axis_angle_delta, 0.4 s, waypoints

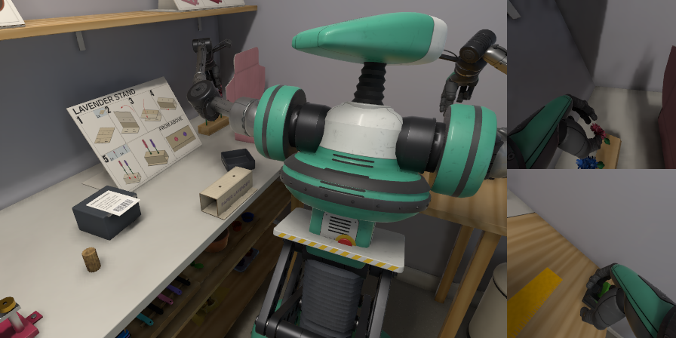R 432 -190 229, -2 1 -100, 100 1 -2, 35, tips 15 21 124, 24 72 125, 6 72 125, -10 40 66, -21 39 59. L 563 685 184, 15 -20 -97, -78 -63 0, 29, tips 15 -26 124, 24 -69 125, 6 -70 125, -10 -40 66, -22 -39 59. Base. Camera -654 -83 556, 78 39 -49, 44 -90 -2

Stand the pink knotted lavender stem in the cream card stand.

right position: 0.0 0.0 0.0; gripper: 3.6; thumb: 0.0 0.0 0.0; index: 0.0 0.1 0.0; middle: 0.0 0.0 0.0; ring: 0.0 0.0 0.0; little: 0.0 0.0 0.0
left position: 0.1 -0.2 -1.4; rotation: -0.27 -0.18 -0.95 0.8; gripper: 2.9; thumb: 0.0 0.1 0.0; index: 0.0 0.0 0.0; middle: 0.0 0.1 0.1; ring: 0.1 0.0 0.0; little: 0.1 0.0 0.1
base: 0.0 0.0 0.0
